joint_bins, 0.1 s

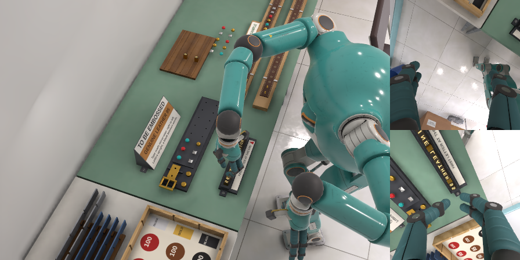R joints 137 8 -86 56 113 -86 -52, 460 200 128, -4 2 -100, -61 79 4, 17, tips 0 -18 145, 12 17 147, -12 17 146. L joints -22 95 79 109 -72 115 -66, 330 480 234, 0 0 -100, 0 -100 0, 126, tips 0 75 145, 12 -74 147, -12 -74 147. Torso joints 368. Base. Camera 634 978 1394, -5 -60 -80, -100 9 0

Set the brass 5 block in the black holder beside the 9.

done
